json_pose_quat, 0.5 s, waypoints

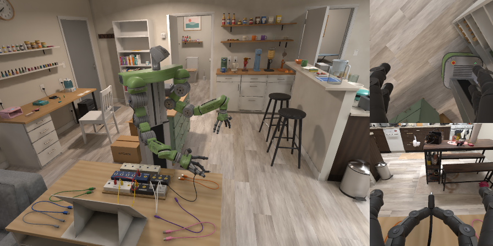R 683 -121 1024, 71 60 -38, 65 -76 0, 126, tips 18 -83 142, 18 82 143, -18 8 145, -18 -9 145. L 363 385 990, 0 0 -100, 0 -100 0, 126, tips 18 74 147, 18 -74 147, -18 -74 147, -18 74 147. Base. Camera 1383 -782 1775, -72 55 -43, 62 78 -4
{"right": {"position": [0.683, -0.121, 1.024], "rotation": [0.191, -0.779, -0.286, -0.523], "gripper": 0.126, "thumb": [0.018, -0.083, 0.142], "index": [0.018, 0.082, 0.143], "middle": [-0.018, 0.008, 0.145], "ring": [-0.018, -0.009, 0.145]}, "left": {"position": [0.363, 0.385, 0.990], "rotation": [0.000, -1.000, 0.000, 0.001], "gripper": 0.126, "thumb": [0.018, 0.074, 0.147], "index": [0.018, -0.074, 0.147], "middle": [-0.018, -0.074, 0.147], "ring": [-0.018, 0.074, 0.147]}, "base": [0.000, 0.000, 0.000]}

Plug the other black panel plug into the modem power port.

{"right": {"position": [0.710, -0.091, 1.137], "rotation": [0.206, -0.753, -0.279, -0.559], "thumb": [0.018, -0.083, 0.143], "index": [0.018, 0.082, 0.142], "middle": [-0.018, -0.004, 0.139], "ring": [-0.018, 0.004, 0.138]}}
